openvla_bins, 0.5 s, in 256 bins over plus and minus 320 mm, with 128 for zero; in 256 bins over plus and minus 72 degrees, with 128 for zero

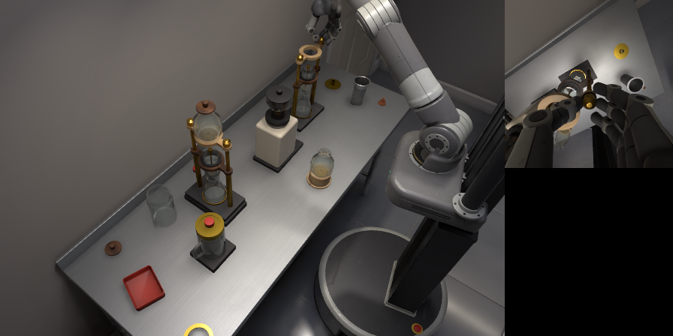R 278 -528 1630, -1 64 76, 95 -24 21, 21, tips 0 -22 176, 30 16 177, 0 22 179, -30 15 177. Base. Camera 2064, 1 -64 -77

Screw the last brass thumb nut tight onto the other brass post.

128 128 128 127 196 209 9 128 128 128 128 128 128 128 127 128 128 128 128 128 128 128
